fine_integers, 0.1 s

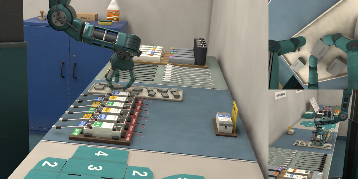R 335 2 27, 9 36 -93, -22 -90 -37, 41, tips 0 -25 151, 26 15 152, -28 16 152. Base. Camera -401 -1351 462, 49 82 -28, 86 -50 5
33516,215,2742,-27416,3337,-617,4099,0,-2463,15081,2570,1484,15209,-2779,1604,15217,0,0,0

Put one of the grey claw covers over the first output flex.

33526,217,3539,-27374,3313,-722,2599,0,-2413,15064,2001,1160,15004,-2198,1216,15045,2,0,-1
